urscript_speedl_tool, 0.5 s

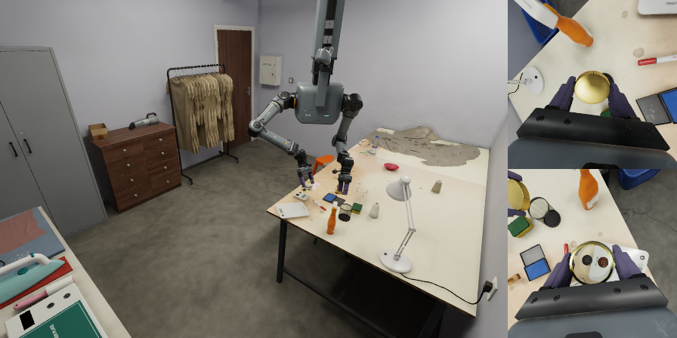R 381 889 1499, 28 86 -43, -83 0 -55, 71. L 607 921 1442, -13 89 -43, -14 42 90, 60. Base. Camera 1125, 0 46 89, 100 -1 0

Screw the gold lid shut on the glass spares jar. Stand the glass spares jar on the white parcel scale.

speedl(in_tool([0.000, 0.000, 0.000, 0.00, 0.00, 0.00]), a=5) # right
rq_move(89) # right
speedl(in_tool([0.000, 0.000, 0.000, 0.00, 0.00, 0.00]), a=5) # left
rq_move(119) # left
set_base([-0.018, -0.122, -0.157])
